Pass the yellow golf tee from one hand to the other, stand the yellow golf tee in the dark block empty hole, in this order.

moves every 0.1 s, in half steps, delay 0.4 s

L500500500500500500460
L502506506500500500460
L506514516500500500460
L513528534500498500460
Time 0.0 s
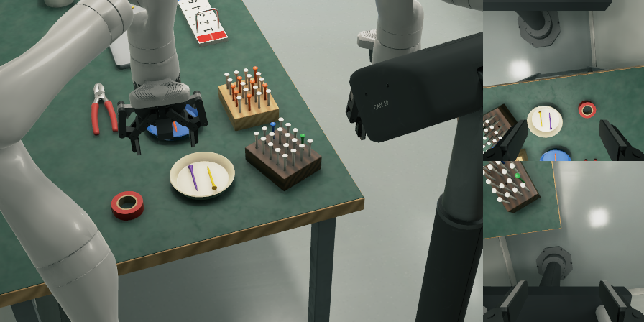C543 R560735514500600500598500518086e619644464 L464731504500600500402500482086e421656438

L519542554500498500460
L524556569500498500463
L528562575500496500500
L530564577
L530566579502498500500
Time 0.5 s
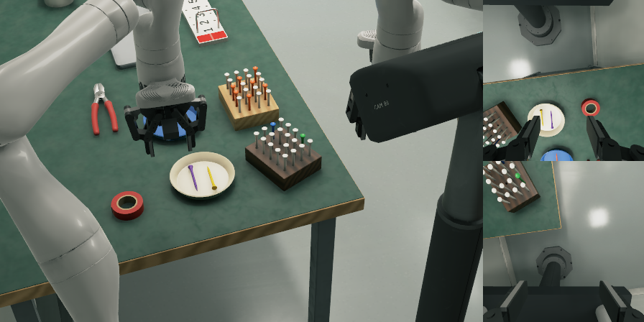C543 R560735514500600500598500518086e619644464 L467737511500600500402500481044e422660447

L528568577502496500500
L528572575
L524574563502498502500
L519576552502498502500e517552550
L513564534
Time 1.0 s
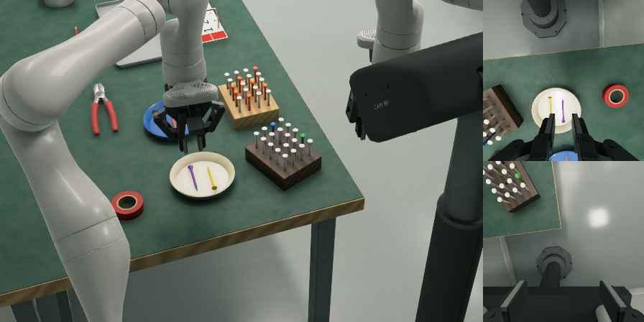C543 R560735514500600500598500518085e619644464 L475755532501600499402500478022e429673469

L502546514502498500500
L502522502
L500508500
hold
hold
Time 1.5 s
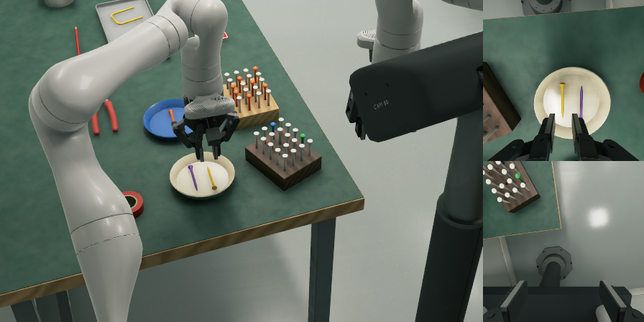C543 R560735514500600500598500518085e619644464 L479773544500600499403500476022e433685481

L500502500
L498508500
L498518500
L498528498
L500534498
L500530500
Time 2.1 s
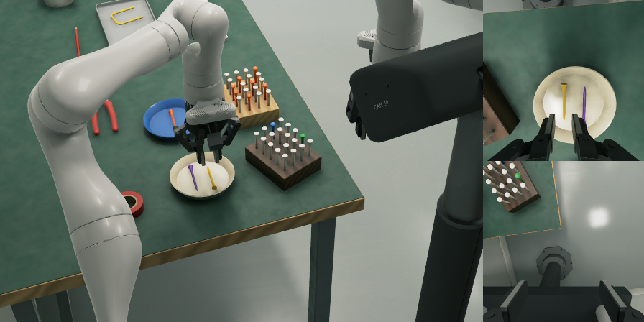C543 R560735514500600500598500518085e619644464 L479774544500600500403500476022e433686481

L500522500
L502516500502502498500
L500512500
L498506500500500500500
hold
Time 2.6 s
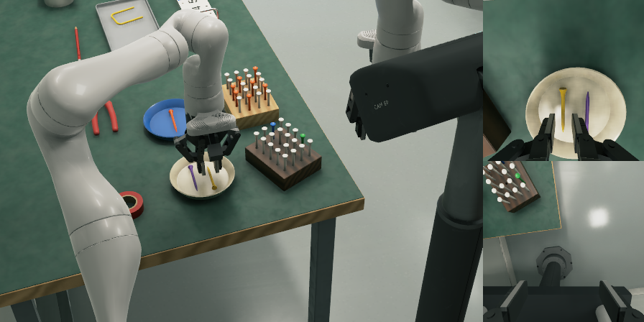C543 R560735514500600500598500518085e619644464 L478782544500600500403500476022e432689483

hold
L500500500500500500478
hold
hold
hold
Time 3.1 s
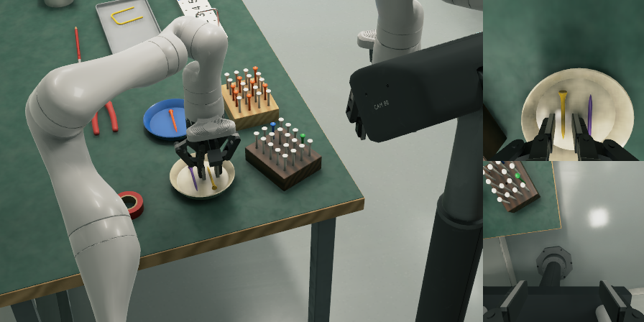C543 R560735514500600500598500518085e619644464 L479784544500600500403500477022e431689483

hold
hold
hold
hold
R496498502500498500460 L500488500
R492494506502498502460 L500474500
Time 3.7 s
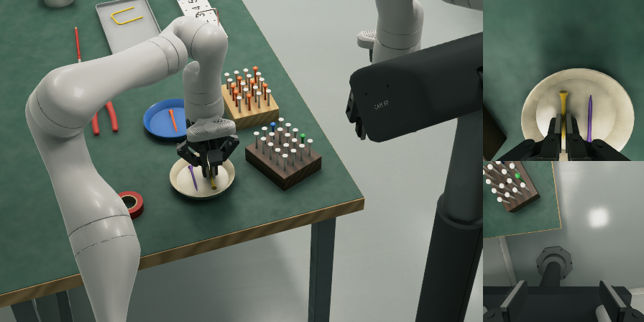C543 R560735514500600500598500518085e619644464 L479784544500600500403500477004e431689483

R484490510504496504460 L504458502500496496500
R478486517508492506500 L506450500498492490500
R471482525510488506500 L506452502496486482500
R465476529512488508500 L510462502493480474500e466512491
R461474531514486508500 L514468504493478472500
R457472533516484510460 L518468504491480472500
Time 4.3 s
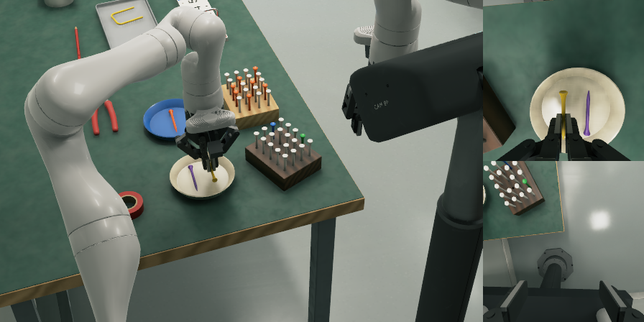C543 R556733516497600503598502522085e619644464 L479776544504600500403504474004e431686481

R457472533514484508467 L520470504489480472500
R457472533514486508500 L522474503489480472500
R457472535516486508500 L526474505489480472500
R459474535518486508500 L526474505487480472500
R455476535516486508500 L526476505485482472500
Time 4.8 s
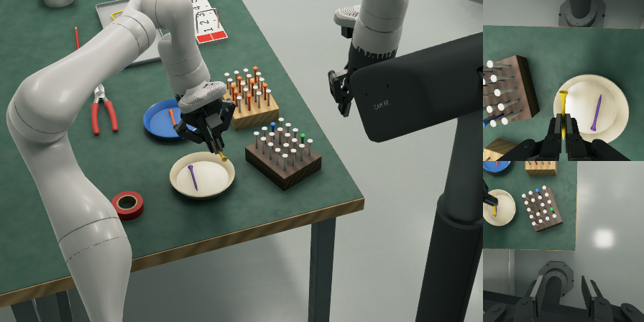C543 R546726525489598515593505536033e617645466 L483766545528596496414524455004e423689479

R453476535516486508500 L528478505485482472500
R457482537518486506500 L530480505485482474500
R457488537518486506500 L530480505483482474500
R457502537516486506500 L530480505481484474500
R463512537514488506500 L530480507481484474500
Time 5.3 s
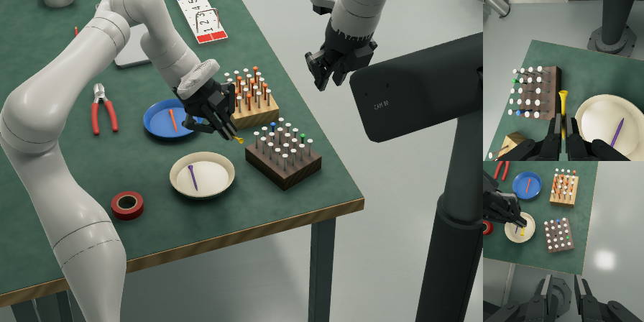C543 R533718535479594527587505549029e614646468 L491759546553584492432537436004e418696480

R473522527510494504500 L532480507481486472500
R484526516 L530478507481486472500
R494522510 L528478505479486474500
R498514506 L530478505479488474500
R498506502 L532480505479490474500
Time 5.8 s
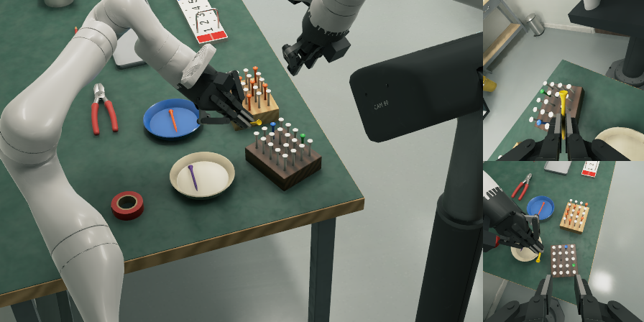C543 R522719545472589537581501559029e611649472 L500753548573567489453538421004e415704483

L530480507477490475500
R500502500 L530480507477490475500
L530480505477490475500
L528480505477492477500
L524482505481494478500
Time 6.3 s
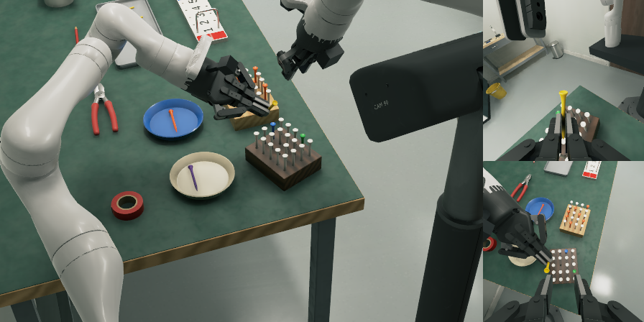C543 R521723546472588537581501558029e610649474 L508747550588545486471530409004e414714486

L516488504486496484500
L510492502492498490500e498526504
hold
L502500500498500498500
hold
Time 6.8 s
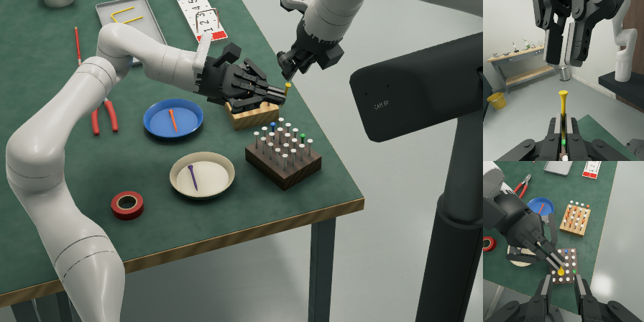C543 R521723546472588537581501558029e610649474 L515742551596524486482516403004e413724488

hold
R498508504500498500500
R494516508
R494524512500500498500
R492524510
